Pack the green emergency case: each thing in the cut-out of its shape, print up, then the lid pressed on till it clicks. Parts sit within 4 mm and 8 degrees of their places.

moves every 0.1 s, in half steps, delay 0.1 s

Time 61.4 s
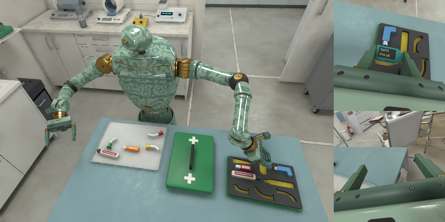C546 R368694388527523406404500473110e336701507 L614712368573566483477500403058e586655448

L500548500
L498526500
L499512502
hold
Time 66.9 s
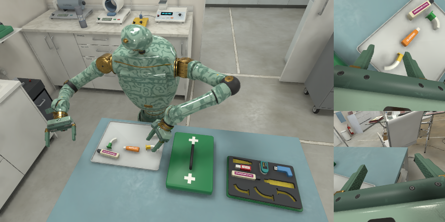C546 R368694388527523406404500473110e336701507 L471711395440576476464500593067e571649434

L391520532499558506500
L398520530499554506500
L420516525499544506500
L445510517501532504500
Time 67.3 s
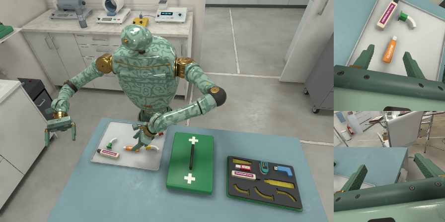C546 R368694388527523406404500473110e336701507 L449715401433574503504500600067e554656423

L467504510500518502500
L481502507500510502500
hold
L498500500
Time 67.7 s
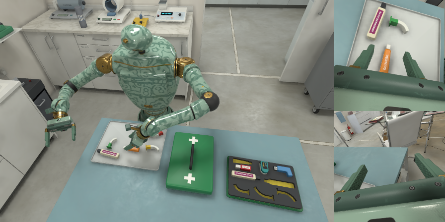C546 R368694388527523406404500473110e336700507 L443716403433573512517500599067e547660419

hold
hold
L500498502498500500467
hold
L500500502500500500500
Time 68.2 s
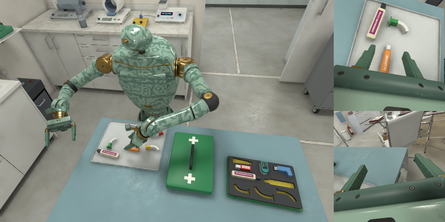C546 R368694388527523406404500473110e336700507 L442716403433573511517500599047e546660419

L500500500
hold
L488504503
L475512506e475500491
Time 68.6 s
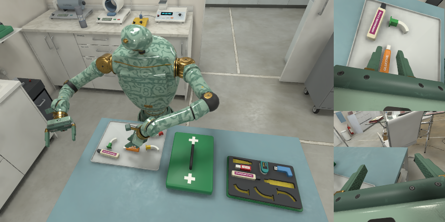C546 R368694388527523406404500473110e336700507 L442716403433573511517500599034e546661419

L467526508e467506489
L466538506
L477540506
L491534504
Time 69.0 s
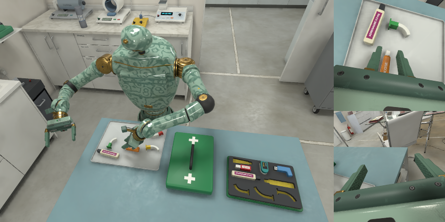C546 R368694388527523406404500473110e336701507 L436722404433573511517500599034e540662418

L500524500
L500514500
L500506502
hold
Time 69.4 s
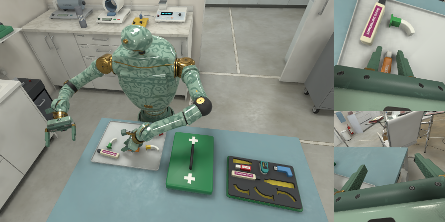C546 R368694388527523406404500473110e336701507 L435727404433573511517500599034e538666417

hold
hold
L500498500500500500466
hold
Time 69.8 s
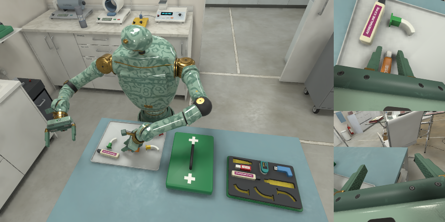C546 R368694388527523406404500473110e336701507 L435728404433573511517500599029e538666417

hold
hold
L500492502
L500474502
L500448500
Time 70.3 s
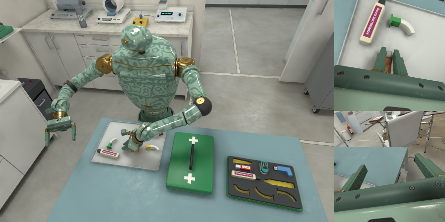C546 R368694388527523406404500473110e336701507 L435727404433573511517500599017e538666417

L500418500
L512402497500492500500
L543406492500476500500
L574426482500460500500
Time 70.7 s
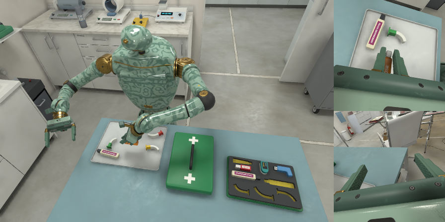C546 R367694388527523406404500473110e336701507 L437710404432573508512500599017e541657418

L595458475500448500500e584436544
L603484473500442500500
L607496474500440500500
L609498476502438500500
